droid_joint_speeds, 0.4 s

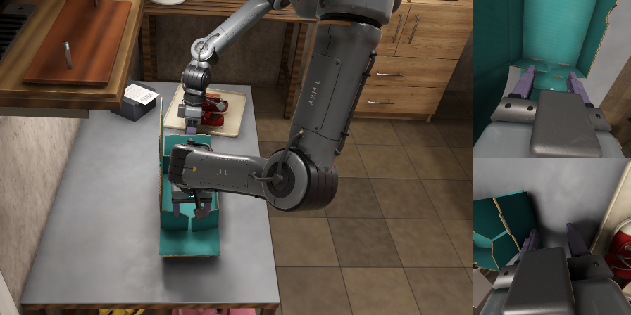R joints -11 31 -26 78 -36 -30 63, 267 -237 28, 11 29 -95, -1 -96 -29, 56. L joints 12 32 -61 87 -45 -42 13, 273 113 85, -1 -21 -98, -100 1 1, 65. Torso joints 678. Base. Camera 314 908 964, -13 -74 -66, -99 11 8

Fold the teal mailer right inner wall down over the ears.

[0.38, -0.07, 0.14, -0.84, -0.88, 1.13, -0.14, 0.41, 0.00, 0.00, 0.00, 0.00, 0.00, 0.00, 0.00, 0.32, 0.000, 0.000, 0.000, 0.000]
